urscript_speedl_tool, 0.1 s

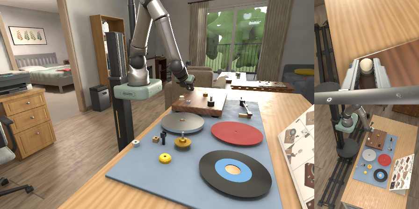R 200 270 1049, 45 70 54, 77 0 -64, 23. Base. Camera 343, -1 33 94, 100 4 0

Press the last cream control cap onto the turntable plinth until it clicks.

speedl(in_tool([0.007, -0.002, 0.000, 0.00, 0.00, 0.00]), a=5)
rq_move(255)
set_base([0.000, 0.000, 0.00])
